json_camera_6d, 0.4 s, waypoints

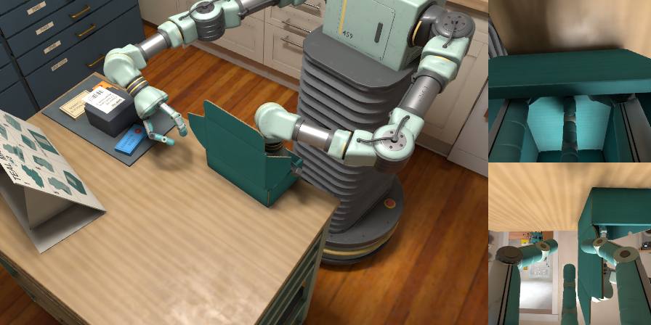R -178 -76 1228, 64 76 11, 76 -64 -1, 36, tips 0 -26 146, 23 13 147, -23 13 146. L 71 50 1275, 1 64 77, -25 75 -62, 23, tips 0 19 147, 17 -10 147, -17 -10 147. Base. Camera 1031, -1 -64 -77
{"right": {"position": [-0.178, -0.076, 1.228], "rotation": [-0.067, -0.087, 0.994, 0.765, -0.644, -0.005], "gripper": 0.036, "thumb": [0.000, -0.026, 0.146], "index": [0.023, 0.013, 0.147], "middle": [-0.023, 0.013, 0.146]}, "left": {"position": [0.071, 0.050, 1.275], "rotation": [0.969, 0.184, -0.165, -0.247, 0.747, -0.617], "gripper": 0.023, "thumb": [0.000, 0.019, 0.147], "index": [0.017, -0.010, 0.147], "middle": [-0.017, -0.010, 0.147]}, "base": [0.000, 0.000, 0.000]}

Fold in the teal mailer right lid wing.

{"right": {"position": [-0.152, -0.089, 1.238], "rotation": [-0.032, -0.093, 0.995, 0.787, -0.616, -0.032], "gripper": 0.036, "thumb": [0.000, -0.026, 0.146], "index": [0.022, 0.012, 0.147], "middle": [-0.023, 0.013, 0.146]}, "left": {"position": [0.073, 0.056, 1.284], "rotation": [0.969, 0.181, -0.167, -0.246, 0.750, -0.614], "gripper": 0.030, "thumb": [0.000, 0.021, 0.147], "index": [0.022, -0.013, 0.150], "middle": [-0.019, -0.011, 0.149]}, "base": [0.000, 0.000, 0.000]}
